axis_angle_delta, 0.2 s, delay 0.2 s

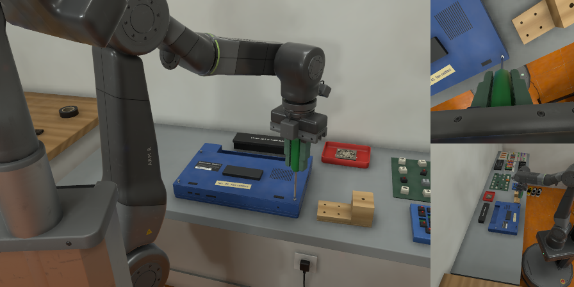R 288 -343 967, 0 0 -100, -66 -75 0, 24. Base. Camera -486 -192 1438, 88 3 -47, 0 -100 -5

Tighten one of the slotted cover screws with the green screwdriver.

position: 0.0 0.0 0.0; rotation: 0.00 0.00 -1.00 51.8; gripper: 0.0
base: 0.0 0.0 0.0
